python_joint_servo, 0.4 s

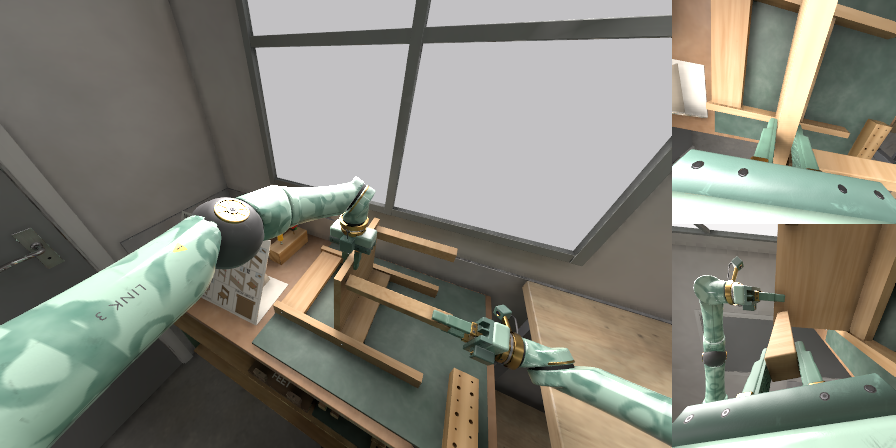R joints 27 63 -64 95 -6 51 -80, 414 -205 259, 41 91 1, 28 -12 -95, 32. L joints 93 -10 -117 37 -94 89 -7, 561 -11 275, 0 1 -100, -41 -91 0, 20. Torso joints 451. Base. Head 3 36. Camera 120 5 734, 80 5 -59, 6 -100 0
right.servo_j([0.472, 1.105, -1.112, 1.661, -0.103, 0.886, -1.390])
right.gripper.move(0.032)
left.servo_j([1.625, -0.177, -2.048, 0.639, -1.632, 1.553, -0.117])
left.gripper.move(0.020)
torso.move(0.451)
base.move(0.000, 0.000, 0.000)
head.move(0.059, 0.635)

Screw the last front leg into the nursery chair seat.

right.servo_j([0.657, 1.136, -1.362, 1.661, 0.058, 0.901, -0.571])
right.gripper.move(0.021)
left.servo_j([1.622, -0.181, -2.047, 0.632, -1.630, 1.555, -0.125])
left.gripper.move(0.000)
